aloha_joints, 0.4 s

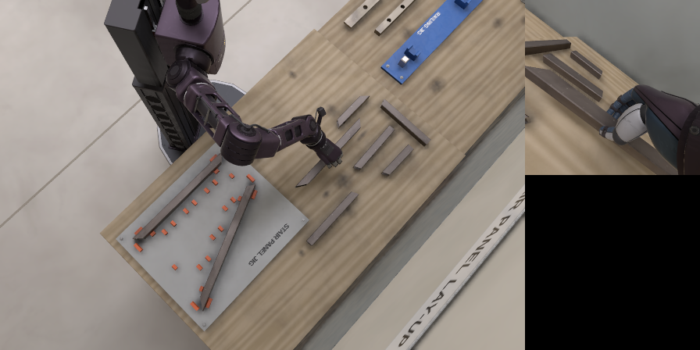R joints -54 139 29 114 -131 46 -58, 537 -218 926, 10 15 -98, 90 -44 3, 20, tips 14 22 104, 17 55 105, 3 54 105, -10 54 102, -23 52 91. Torso joints 632. Base. Camera 413 -688 2347, -5 24 -97, 97 22 0
[-0.943, 2.424, 0.500, 1.993, -2.284, 0.796, -1.017, 0.24, 0.014, 0.022, 0.104, 0.017, 0.055, 0.105, 0.003, 0.054, 0.105, -0.010, 0.054, 0.102, -0.023, 0.052, 0.091, 0.632, 0.000, 0.000, 0.000]

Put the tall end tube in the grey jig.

[-0.936, 2.421, 0.498, 1.998, -2.281, 0.796, -1.019, 0.06, 0.014, 0.044, 0.097, 0.017, 0.043, 0.102, 0.004, 0.049, 0.103, -0.011, 0.052, 0.102, -0.024, 0.052, 0.091, 0.632, -0.048, -0.038, 0.046]
